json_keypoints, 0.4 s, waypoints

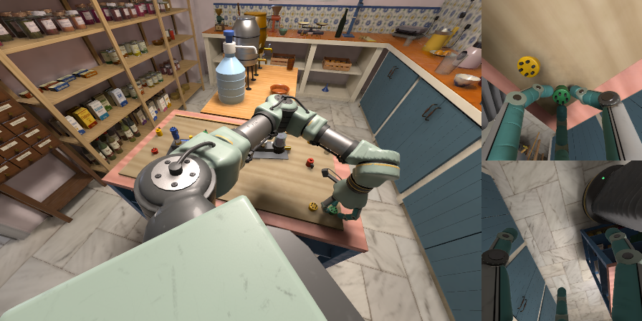R 396 -382 267, 0 0 -100, 0 100 0, 142, tips 0 -82 147, 71 41 147, -71 41 147. L 470 128 37, 0 0 -100, 81 59 0, 32, tips 0 23 146, 21 -12 146, -21 -12 146. Base. Head 61 48. Camera 64 68 570, 32 59 -74, 87 -48 0
{"right": {"points": [396.4, -382.5, 387.1, 396.1, -463.4, 267.0, 396.1, -301.3, 267.3], "thumb": [0.0, -81.8, 146.7], "index": [70.7, 40.8, 146.7], "middle": [-70.7, 40.8, 146.7]}, "left": {"points": [469.8, 128.2, 156.9, 491.2, 143.6, 37.0, 449.3, 113.2, 36.8], "thumb": [0.0, 23.3, 146.4], "index": [20.7, -11.8, 146.3], "middle": [-21.2, -12.2, 146.1]}, "base": [0.0, 0.0, 0.000], "head": [1.065, 0.836]}

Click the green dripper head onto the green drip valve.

{"right": {"points": [396.0, -382.5, 387.2, 395.9, -463.5, 267.2, 395.9, -301.4, 267.2]}, "left": {"points": [469.8, 128.3, 152.8, 483.6, 138.2, 32.9, 457.0, 118.8, 32.7], "thumb": [0.0, 20.1, 146.5], "index": [17.0, -9.7, 145.7], "middle": [-17.2, -10.3, 145.3]}, "base": [-0.1, 0.0, 0.000]}
